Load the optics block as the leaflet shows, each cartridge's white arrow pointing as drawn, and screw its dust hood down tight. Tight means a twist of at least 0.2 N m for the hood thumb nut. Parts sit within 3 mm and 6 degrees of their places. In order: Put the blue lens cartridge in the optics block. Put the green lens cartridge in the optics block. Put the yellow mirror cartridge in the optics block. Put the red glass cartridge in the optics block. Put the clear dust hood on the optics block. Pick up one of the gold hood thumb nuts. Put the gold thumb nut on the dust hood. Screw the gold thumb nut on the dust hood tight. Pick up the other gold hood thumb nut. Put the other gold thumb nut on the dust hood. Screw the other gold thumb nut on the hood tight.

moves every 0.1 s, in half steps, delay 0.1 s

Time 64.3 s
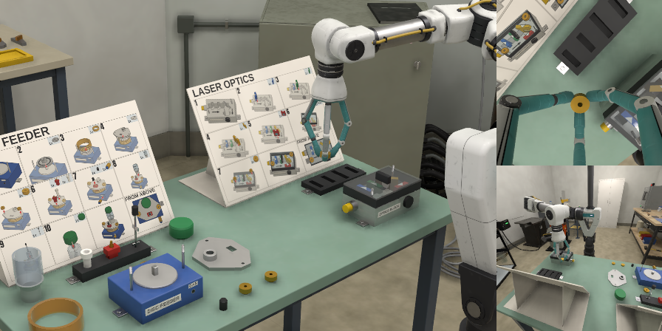C524 R557698710499600501586501449020t500485699i514509699m485509699e648619723

R647496510499432498500
R647496510499432498500e649524500
R646498508501434497500e648526491
R627504507499442498500e629528485
R596520504499456498500e598532487
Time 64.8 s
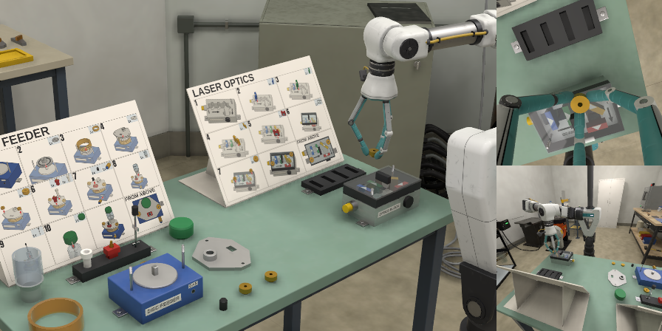C524 R586698713499600501600501493020t500485699i514509699m485509699e678624723

R558524502499472498500
R527518499
hold
hold
hold
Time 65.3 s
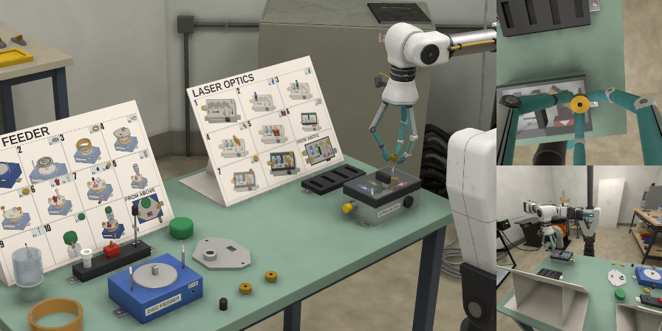C524 R594701713500600500600500505020t500485699i514509699m485509699e685627722

hold
R499500498
R498504497
R496508497
R496510497
R496512497
R499512498
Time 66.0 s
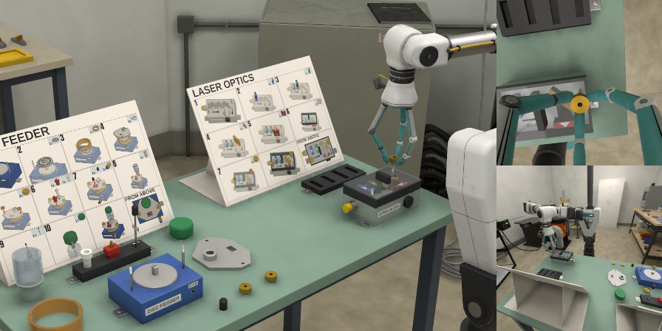C524 R594703713500600500600500505020t500485699i514509699m485509699e685628722

R501512497
R501512497t500512496i482490493
R501512497
R501512497
R503510496
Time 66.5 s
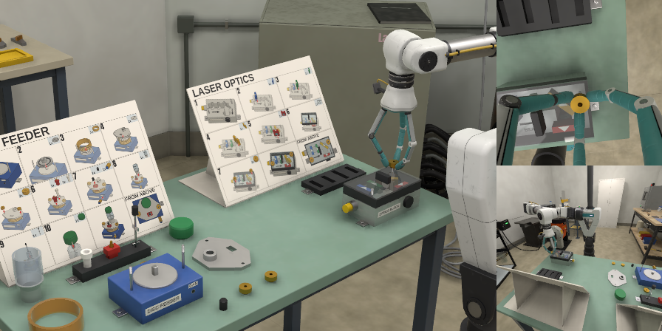C524 R594706713500600500600500505020t500485699i514509699m485509699e685629722

hold
hold
R501500497
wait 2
R501500497502520499500t500513496m520491493
R501500497502542499500t500514496i482489493
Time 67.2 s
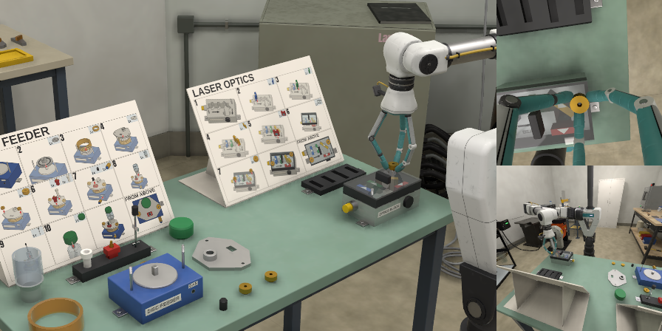C524 R594707713500600500600500504020t500484699i514509699m485508699e685630722

R501500497500580500500e505494497
R501500497500610500500
R501498497500632500500i480491492m518489492
R501498497500640500500e503496498
R501500497500644500500
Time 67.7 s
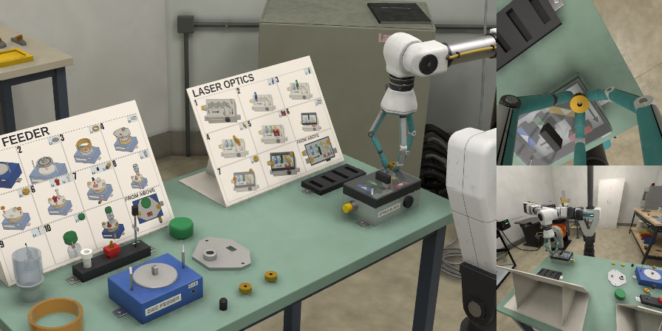C524 R594707713500600500583500444020t500484699i515508699m486509699e685629722

R501500497500644500500e503488496
R501500497500644500500
R498498497500644500500
R498498497500646500500e501490497
R498498497500646500500
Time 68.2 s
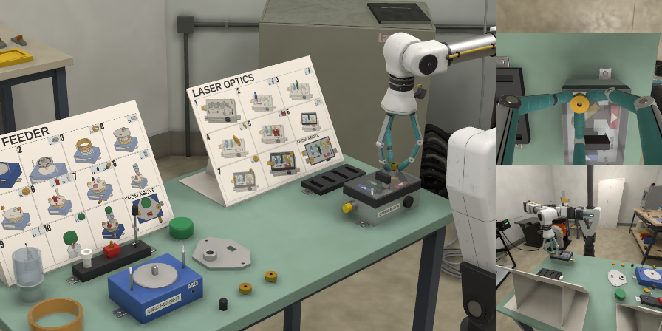C524 R594707713500600500498500400020t500484699i514508699m486509699e685627722

R498498497500646500500
R498498497500644500500e505492497
R498498497500644500500
R498498497502644499500
R498498497502644499500e501490497
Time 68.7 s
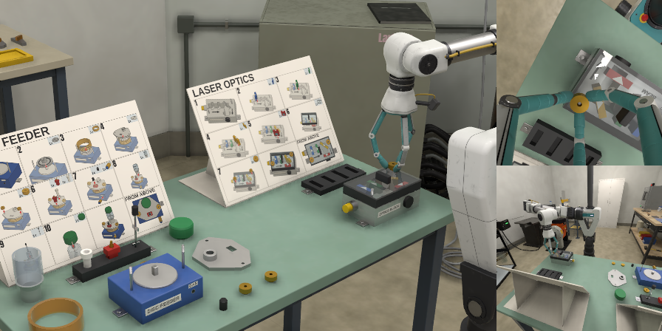C524 R594707713500600500420500440020t500484699i514508699m486508699e685625721

R499498498501644502500
R499498498501644502500
R499498498501646502500e507494496
R499498498500646500500
R499498498500646500500e503490496
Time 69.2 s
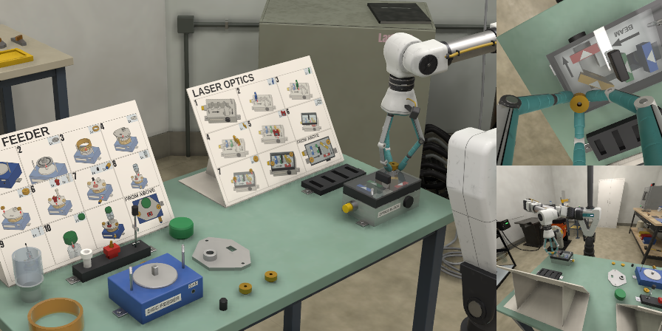C524 R594707713500600500411500545020t500484699i514508699m486508699e684622721

R499498498501644502500t500515495i480491493m518489493
R499498498501644502500e504490495
R499498498501644502500
R499498498500644500500e500488496
R499498498500644500500
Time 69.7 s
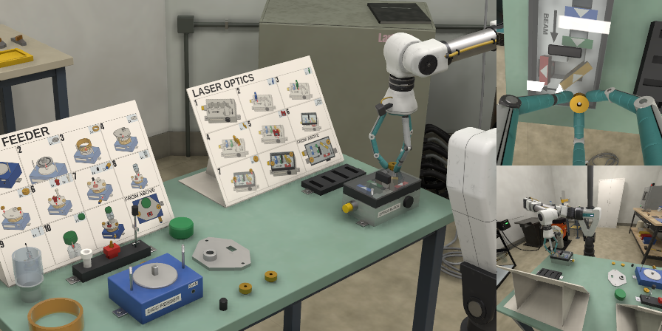C524 R594707713500600500490500599020t500484699i514508699m485508699e684620720

R499498498500644500500i481491493e502486495
R499498498500646500500
R499498498502638499500
R501498497502600499500
R501498497502556499500
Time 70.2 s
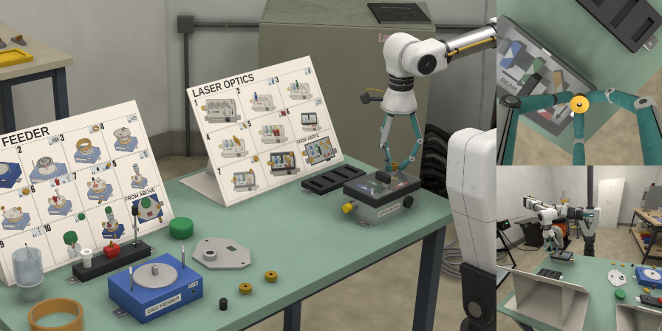C524 R594707713500600500577500563020t500484699i514509699m485508699e683617719

hold
hold
hold
hold
R501498497500492500500t500507498i491495497m510495497
